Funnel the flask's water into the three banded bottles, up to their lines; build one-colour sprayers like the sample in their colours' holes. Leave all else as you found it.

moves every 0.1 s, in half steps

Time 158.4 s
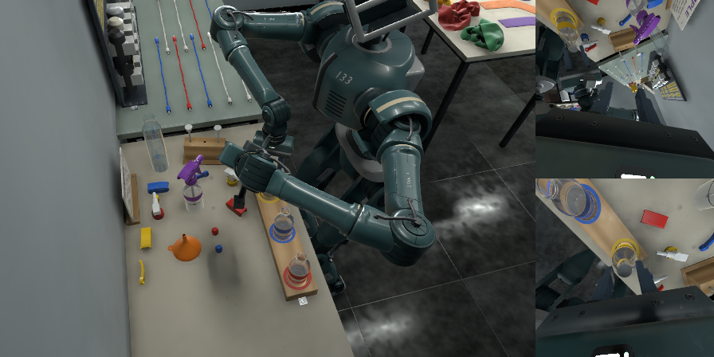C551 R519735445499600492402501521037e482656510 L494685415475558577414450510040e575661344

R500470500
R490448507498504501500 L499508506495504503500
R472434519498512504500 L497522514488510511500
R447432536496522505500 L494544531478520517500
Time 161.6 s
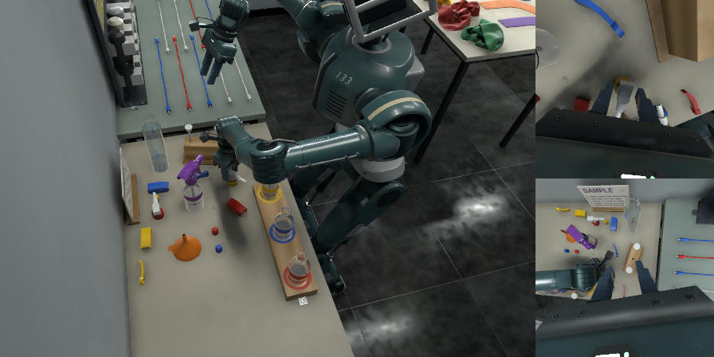C551 R469687489464591479448500586037e499642575 L485763462500600500555500583040e513676401

L500500500500500500460
hold
hold
hold
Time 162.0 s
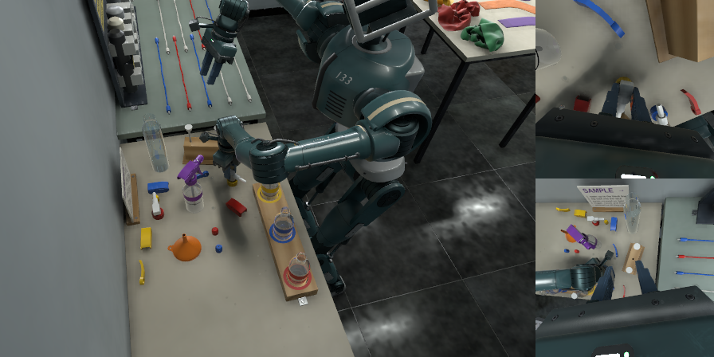C551 R469687489464591479448500586037e499642575 L485763462500600500555500583021e513676401

hold
hold
hold
hold
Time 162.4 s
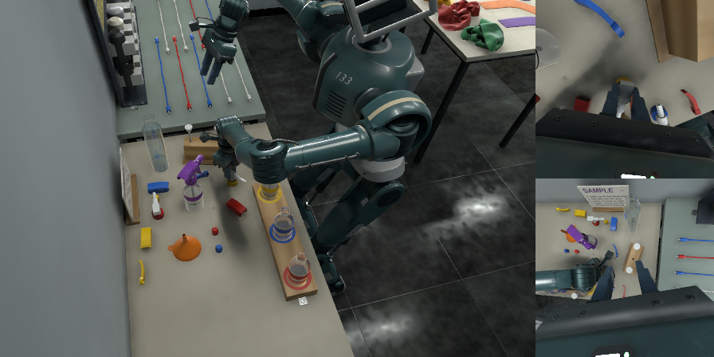C551 R469687489464591479448500586037e499642575 L485763462500600500555500583020e513676401

R502482499496506498538 L500478500
R503460498491514497500 L500450500
R506424498485524496500 L500420500
R511398498480532492500e518462498 L500400500
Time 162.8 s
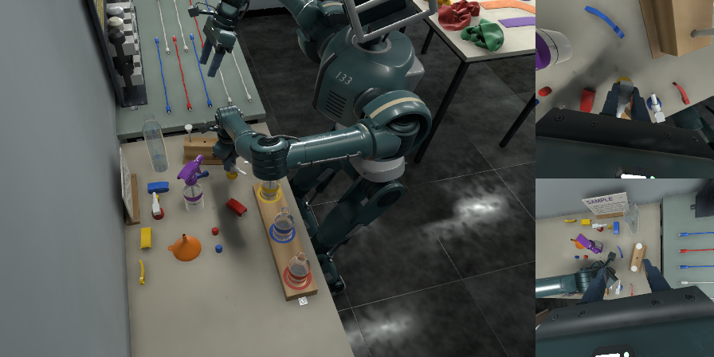C551 R470676489463590476460508591065e500640575 L485751462500600500555500583020e514670399

R512384497476538489500e520456494 L499386498
R511384495472544487500e519458492 L500382500
R509396496469550482500e516466492 L500386500
R509414496465556480500e517472496 L500396500
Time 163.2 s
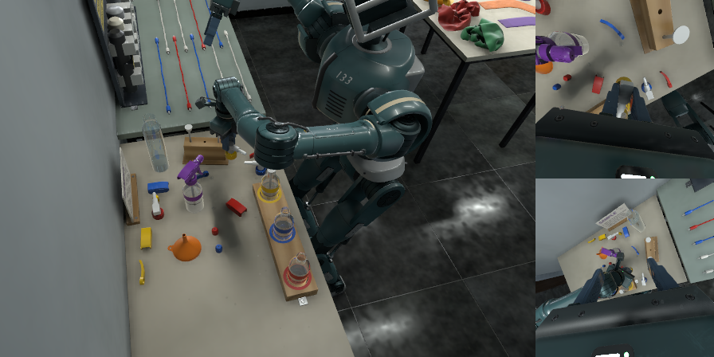C551 R472652488464588470496531595075e504631574 L485726462500600500555500583020e515656396

R509438496460564476500e516482502 L500424500
R508456494455570472500e516490509 L500452500
R507476496452576467500e516498516 L500478500
R505490497450580461500e514504522
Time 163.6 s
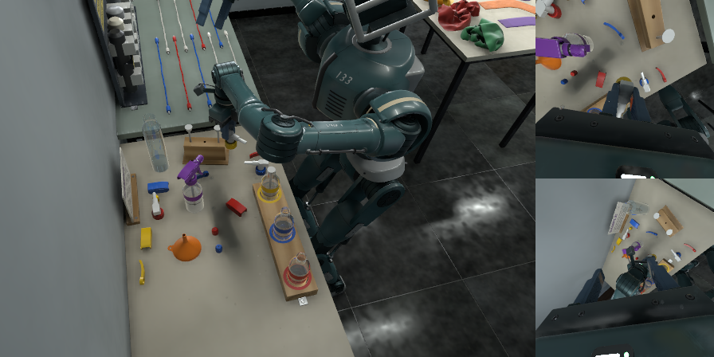C551 R474644487464584460550554568075e508628576 L485717462500600500555500583020e517651395

R507498496447580456500e514510522
R507498496446582455500e516512523
R507498496448580451500e514512522
R507498496448578448500e514510522
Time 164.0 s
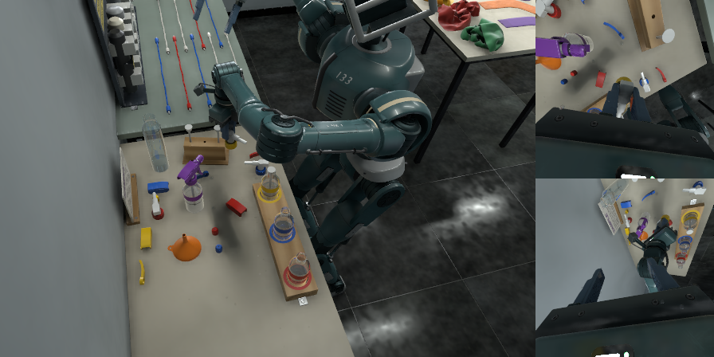C551 R476644486466579449591542504075e511630580 L485717462500600500555500583020e517651395

R507498496447576446500e514512522
R508498494448574443500e514512522
R507496496447572439500e515512519
R507498496448570436500
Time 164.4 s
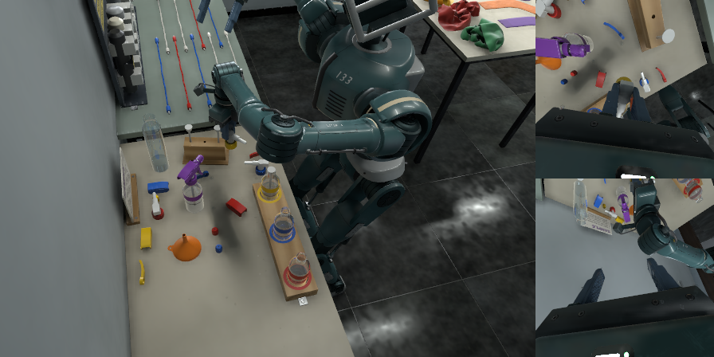C551 R477643485467572439588499452075e514633585 L485717462500600500555500583020e517651395

R508498497450568432500
R508496497452566431500
R507496496451564430500
R508498494451562427500
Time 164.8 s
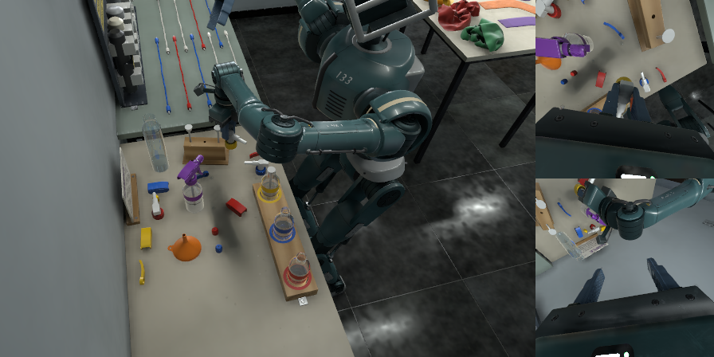C551 R479643484470563429533436430075e516637589 L485717462500600500555500583020e517651395

R509500496453560426500e517512518
R508504497456556426500e518510517
R508520497458550427500
R505538497462544432500
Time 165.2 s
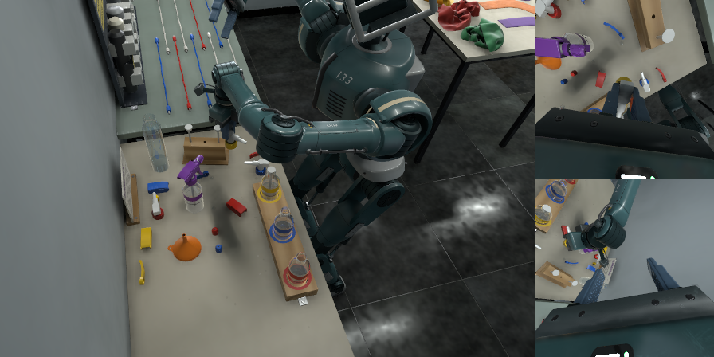C551 R481645483472555421467418454075e520640593 L485717462500600500555500583020e517651395

R505560497466538438500
R506580498471534445500
R506600498474528450500
R506616498477524455500
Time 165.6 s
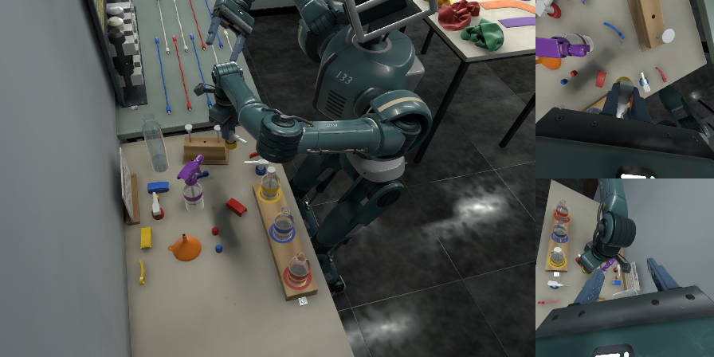C551 R482664483474549417428432483075e522650597 L485717462500600500555500583020e517651395

R506624498479522458500
R506628498481520460500
R506628498482518459500e501552509
R504630499482518459500e498542504
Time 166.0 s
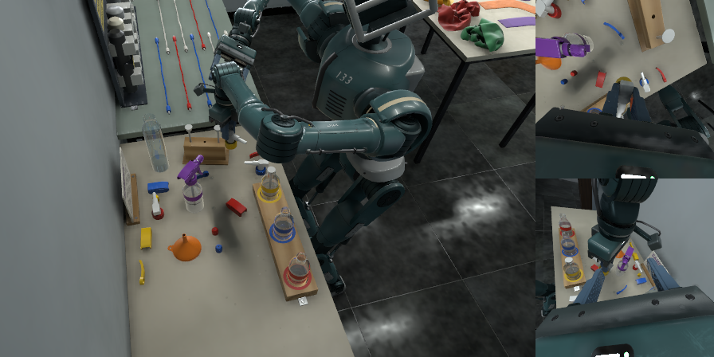C551 R483687482476544414412453501075e523661600 L485717462500600500555500583020e517650395

R506634501481520457500e491528497
R507626500482518459500
R506590501487512470500
R503558501492508481500e489524495 Le500500500
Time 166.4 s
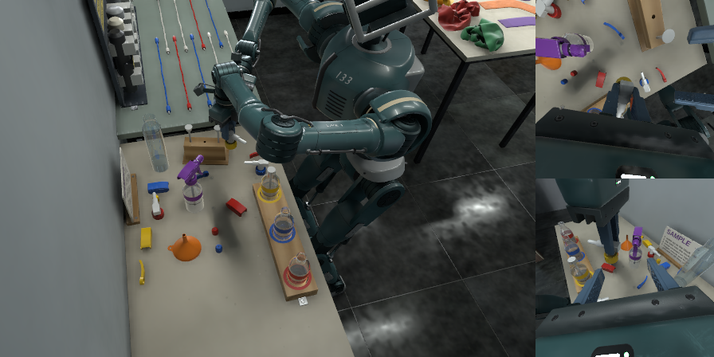C551 R484711482477540411403481516075e520666599 L485717462500600500555500583020e517651395

R503540501497506488500e498530497
R503538501497504488500e501532497
R501538502497504488500e502530499
R503540501494506487500e496528498
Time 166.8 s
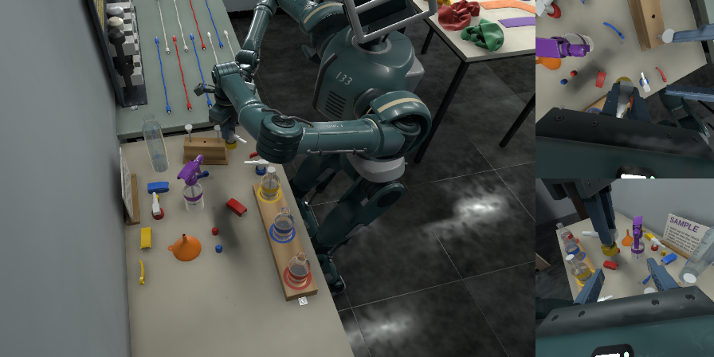C551 R485720482478539411403492521075e519673598 L485717462500600500555500583020e517651395

R503540501494506487500e499526496
R503540501496506486500e498524494
R502526499
R502510499
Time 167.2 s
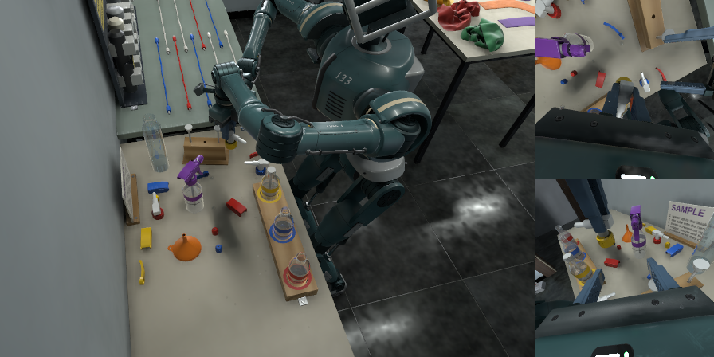C551 R485727482478538410403500524075e519678598 L485717462500600500555500583020e517651395

R500502500500500500500
hold
hold
hold
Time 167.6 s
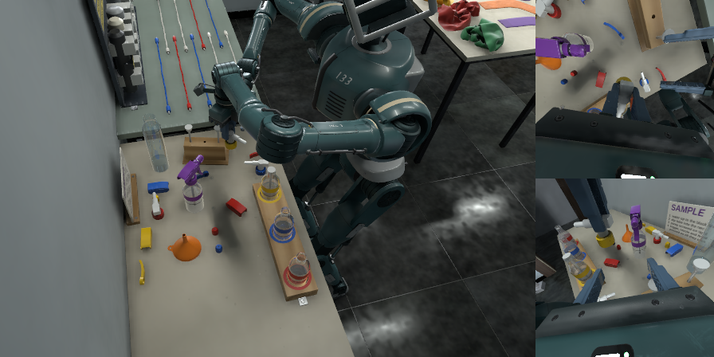C551 R485727482478538410403500524075e519678598 L485717462500600500555500583020e517651395

B498503500
B494509500
B489515499
B485521499
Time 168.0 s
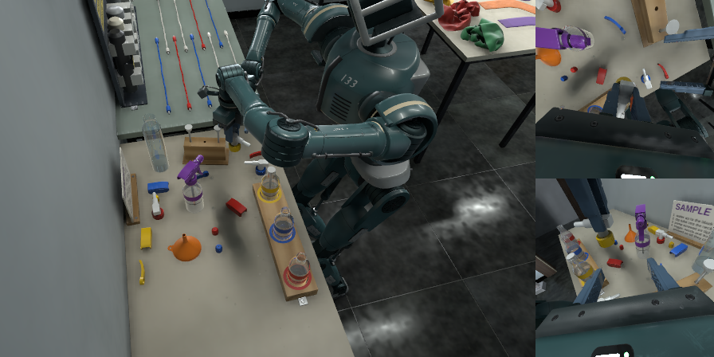C551 R489727478478538410403500524075e522678595 L489717458500600500556500583020e520651393

B482527498
B479531498
B477534498
B476535499
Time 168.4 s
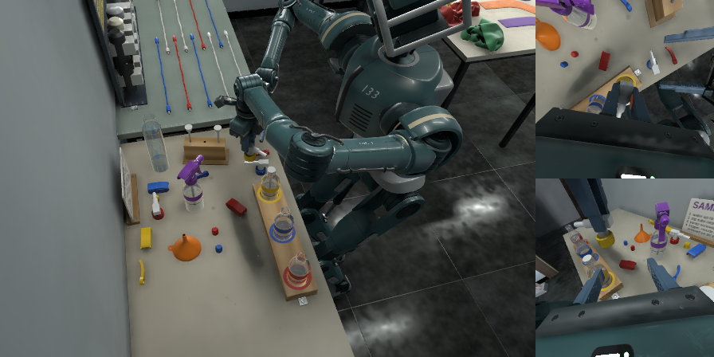C551 R500727470477538410403500525075e535678586 L500717450500600500556500583020e531651383

R501500502 B476535499
B477533498
B479531498
B481527498
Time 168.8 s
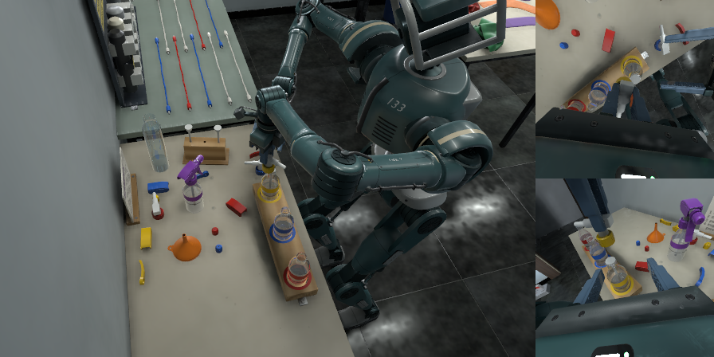C551 R515727458477538410403500525075e549678575 L515717438500600500556500583020e545651372

B484523499
B488517499
B493511500
hold
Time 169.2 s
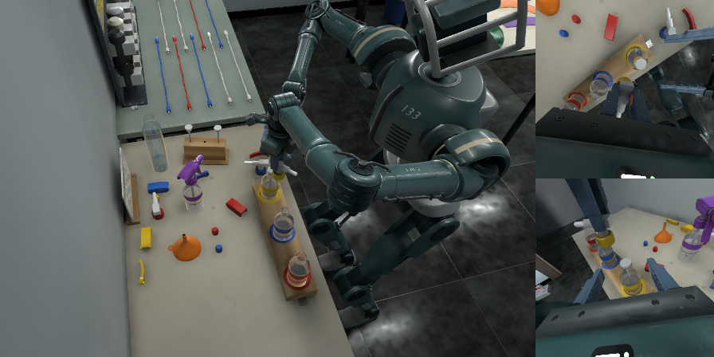C551 R521727453476538410403500525075e557678569 L521717433500600500557500582020e552651366

hold
hold
hold
hold
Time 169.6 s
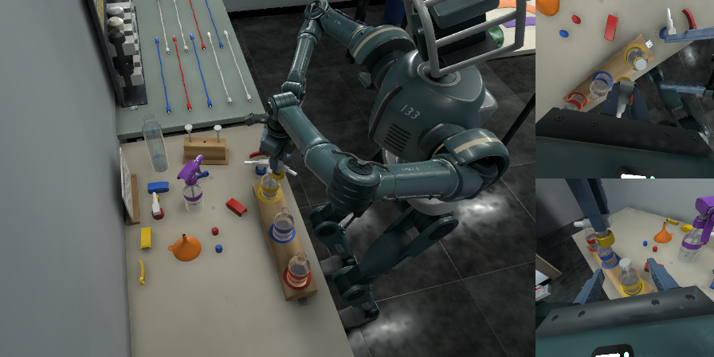C551 R521727453476538410403500525075e556678569 L521717433500600500557500583020e552651366

R500484500 L492500496500486500500
R498464501 L482500491500468500500
R499440503 L466500482500442500500
R503432508 L453500473500420500500
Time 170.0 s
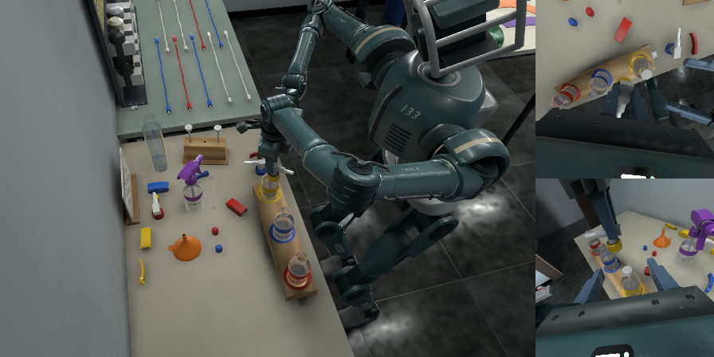C551 R521720454476538411403500526075e558675570 L517717431500600500536500593020e552651366

R507466517 L449500474500414500500
R509508528 L452500475500416500500
R509532532 L457500478500424500500e500494507
R508540526 L463500481501438502500
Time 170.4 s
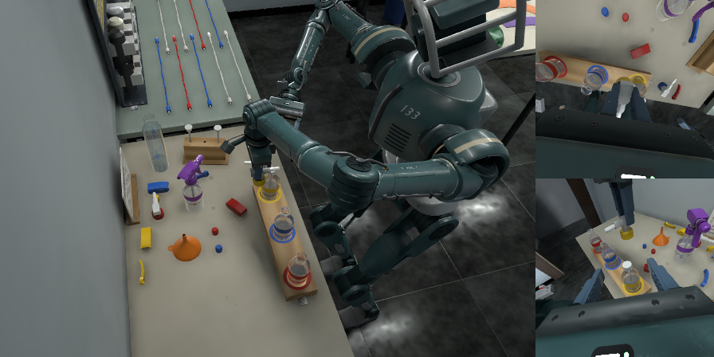C551 R522718459476538411403500525075e565673573 L507717425501600500475500597020e551651367

R507544522 L470498484501448502500
R506546523 L473500484500452500500
R505550518 L470500484500446500500
R501566504e496540493 L458500480500426500500
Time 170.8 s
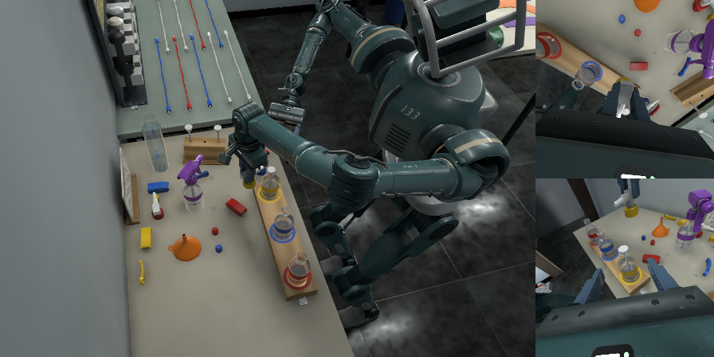C551 R524730463476538410403500526075e566675573 L499717421500600500434500575020e551651368

R497582485e486572483 L445500472500406500500
R493594464 L440500468500396500500
R489582455 L441500472500396500500
R492554462 L445500486500396500500
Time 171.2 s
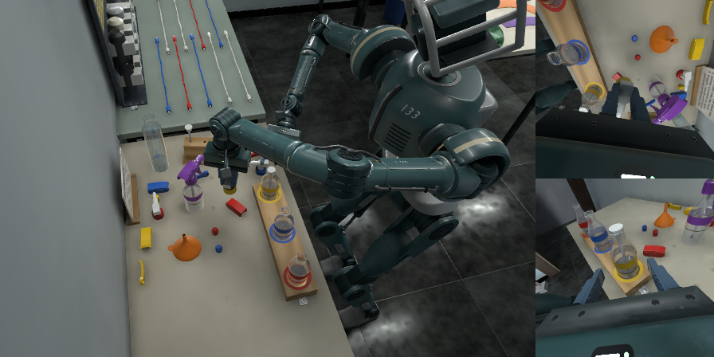C551 R521747456476537410403500526075e562691568 L487717415501600500400501509020e549652374

R496534476 L452500503499396503500
R498516489 L460500527499394503500
L471500543500394500500
L492502549500394500500
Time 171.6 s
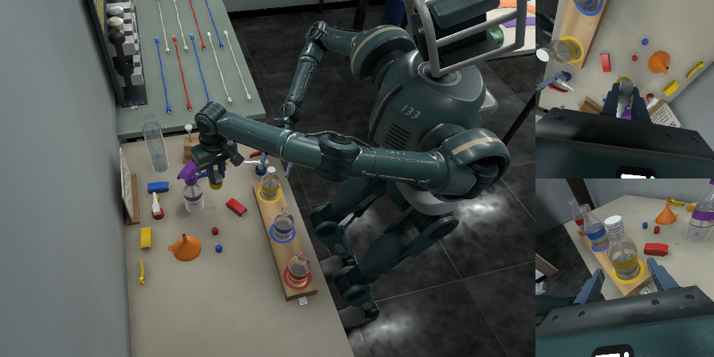C551 R521750453476537410403500526075e560696565 L479717422501600500423501436020e547657388

L512502547499394503500
L533502543501394502500e505470497
L547504541503394501500
L554504538502394499500
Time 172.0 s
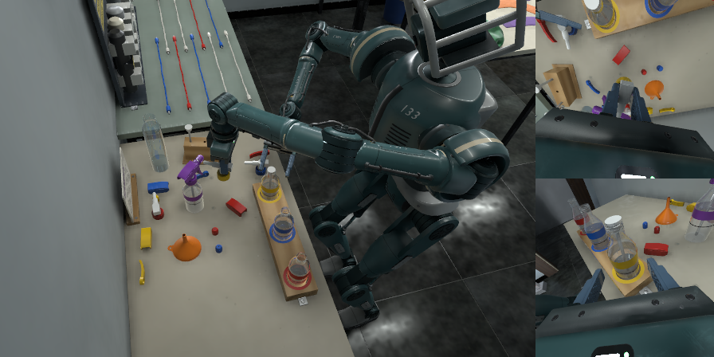C551 R521749454476537410403500526075e560696566 L487718431500600500490500401020e547652390

L557504539502394499500
L557504539502394499500
L554504538502394499500
L554504538502394499500e514458517
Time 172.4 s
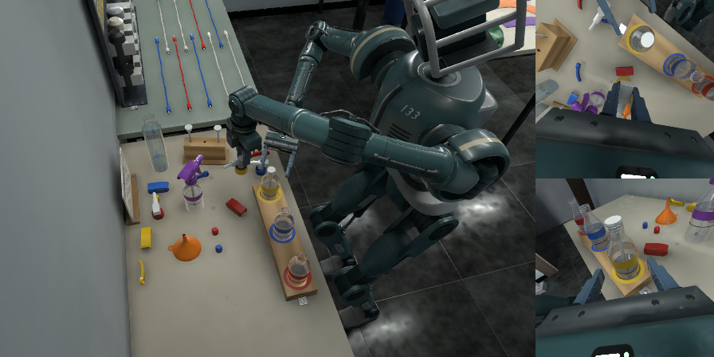C551 R521749454476537410403500526075e560695566 L499719439500600500563500422020e550644389

L554506538500394500500e514460522
L553504537500398500500e510474515
L548504533502408499500
L536504524502432499500
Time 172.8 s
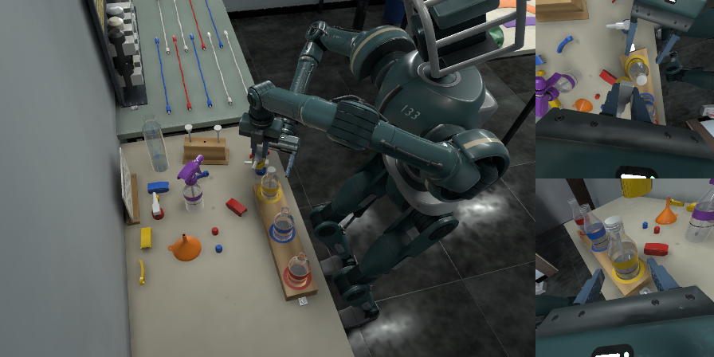C551 R521749453476537410403500526075e560696566 L509720447500600500598500481020e552637393

L521502517500456500500
L510500508
L503500501500494500500
hold
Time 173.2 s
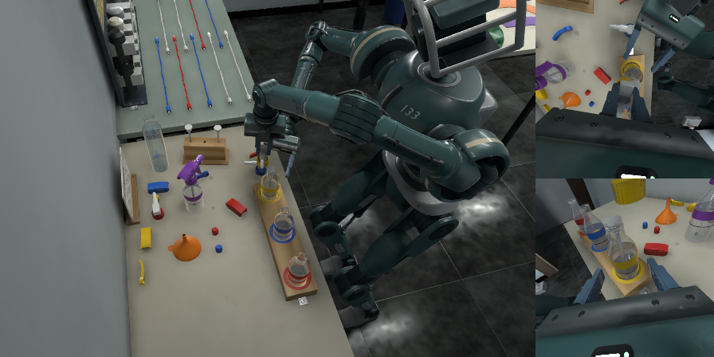C551 R521749454476537410403500526075e560696566 L511720448500600500600500494020e553635395

hold
hold
hold
hold
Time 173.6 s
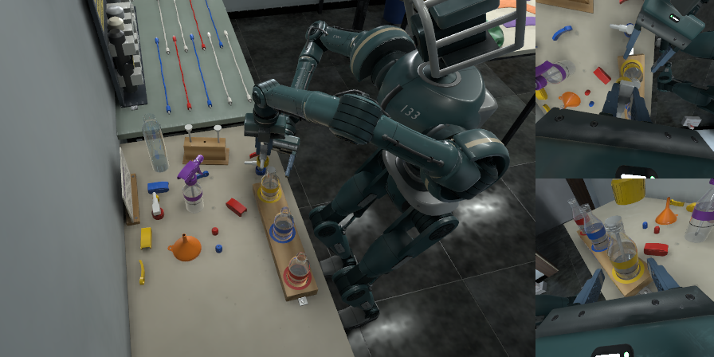C551 R521749454476537410403500526075e560695566 L511720448500600500600500494020e553635395

hold
R498500501
hold
hold
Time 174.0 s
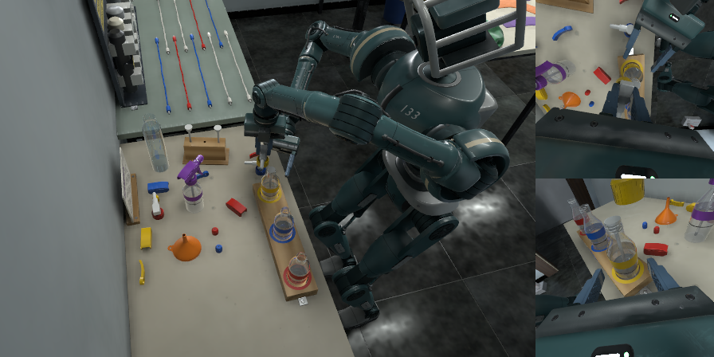C551 R521749454476537410403500526075e559695566 L511720448500600500600500494020e553635395

R499500498
R497502488
R492504474
R488506460
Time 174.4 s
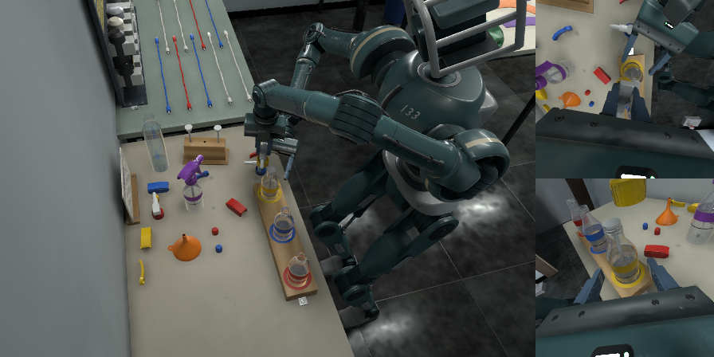C551 R520750450476537410403500526075e557697564 L511720448500600500600500494020e553635395

R488510453
R488514453
R489516459
R493512471
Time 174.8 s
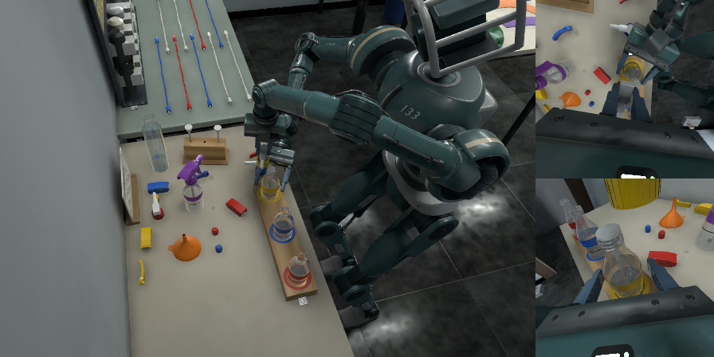C551 R517753440476537410403500526075e550701557 L511720448500600500600500494020e553635395

R496508483
R497504492
hold
hold
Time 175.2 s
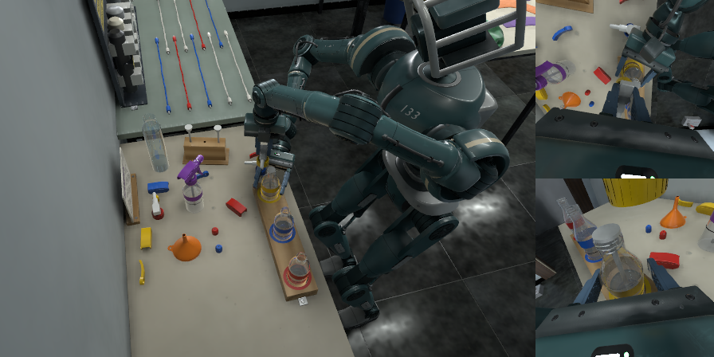C551 R517754439476537410403500526075e549703555 L511720448500600500600500494020e553635395

hold
R500500500500500500476
hold
hold
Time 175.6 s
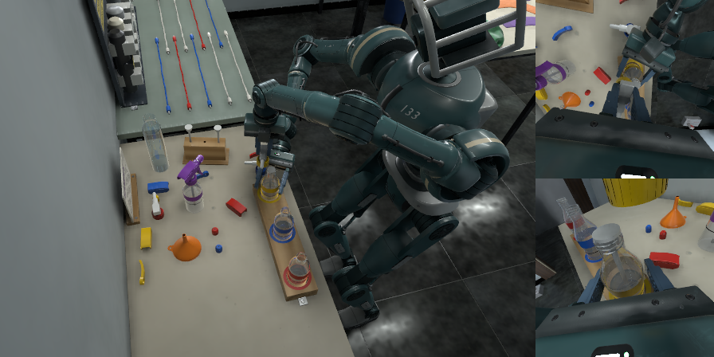C551 R517754439476537410403500526062e549703555 L511720448500600500600500494020e553635395

hold
hold
hold
hold
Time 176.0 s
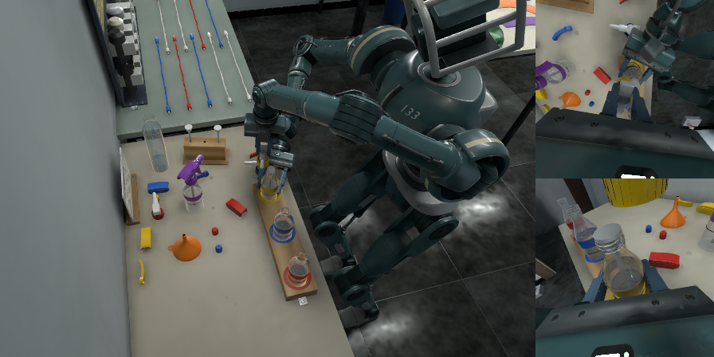C551 R517754439476537410403500526056e549703555 L511720448500600500600500494020e553635395

R500500500500500500494
hold
hold
hold
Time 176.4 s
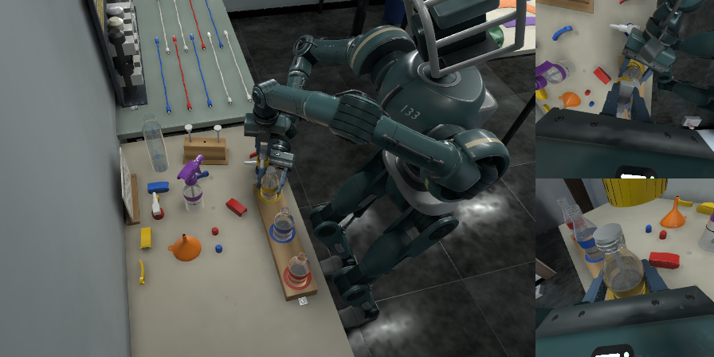C551 R517754439476537410403500526056e549703555 L511720448500600500600500494020e553635395

hold
L503500498500494500500
L508502497502484499500
L516504494502472499500
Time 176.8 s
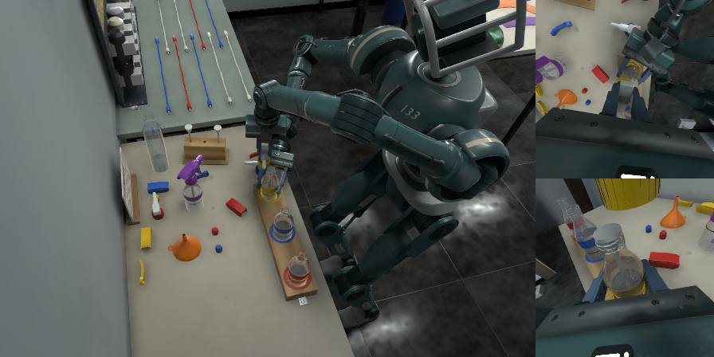C551 R517754439476537410403500526055e549703555 L512720448500600501600500502020e554634394

L523506492500462500500
L525510491500462500500
L522514493502466499500
L512518497502478499500
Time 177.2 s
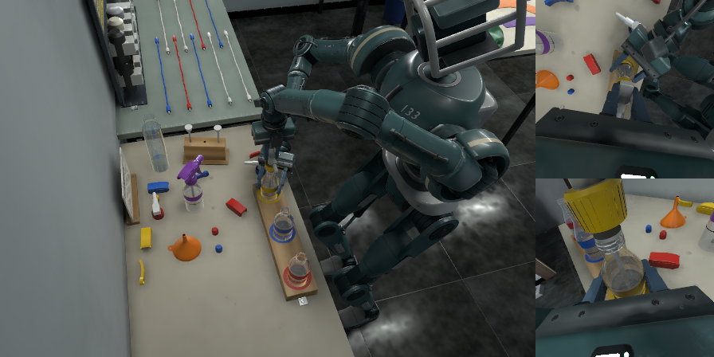C551 R517754439476537410403500526055e549703555 L517723446500600501596500528020e556631394

L506520498500490500500
L503522501
L500520500
L500516500
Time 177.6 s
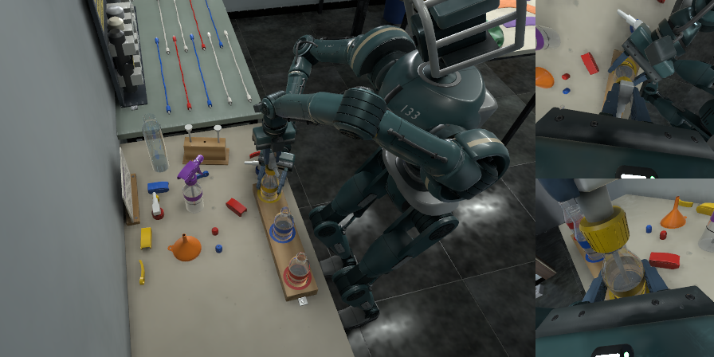C551 R517754439476537410403500526056e549703555 L517727446500600501595500531020e555632395

R498500501 L502510499
R498500501500500500500
hold
hold
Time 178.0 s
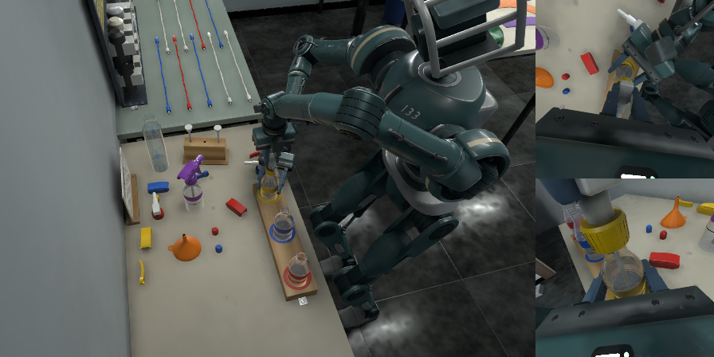C551 R517754439476537410403500525055e549703555 L517727446500600501595500531020e555632395

hold
L503506501500520500500
L504504499500544500500
L506504498500572500500
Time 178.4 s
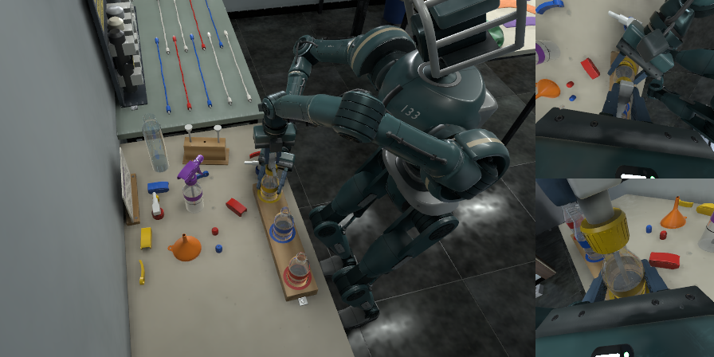C551 R517754439476537410403500526055e549703555 L518727446500600501600500510020e554633394

L506504498500594500500
L506504498499606498500
L508504497499608498500
L507502496500608500500
